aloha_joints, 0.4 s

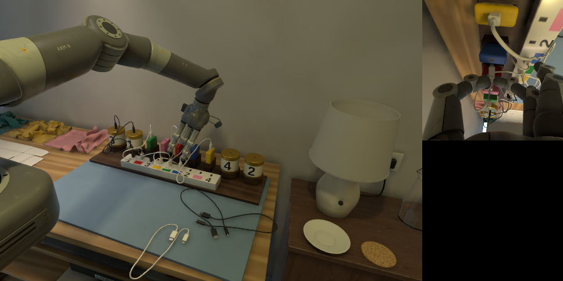R joints -12 80 -48 54 -80 -86 -14, 797 -6 141, 7 34 -94, -100 -2 -8, 5, tips 0 -17 159, 30 94 176, 0 12 161, -30 94 176. Torso joints 975. Base. Camera -74 -423 627, 84 30 -45, 36 -93 4
[-0.211, 1.389, -0.842, 0.941, -1.402, -1.505, -0.240, 0.03, 0.000, -0.017, 0.159, 0.030, 0.094, 0.176, 0.000, 0.012, 0.161, -0.030, 0.094, 0.176, 0.975, 0.000, 0.000, 0.000]

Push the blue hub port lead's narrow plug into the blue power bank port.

[-0.205, 1.392, -0.852, 0.948, -1.405, -1.491, -0.260, 0.00, 0.000, -0.011, 0.155, 0.030, 0.094, 0.176, 0.000, 0.004, 0.157, -0.030, 0.095, 0.176, 0.975, 0.000, 0.000, 0.000]
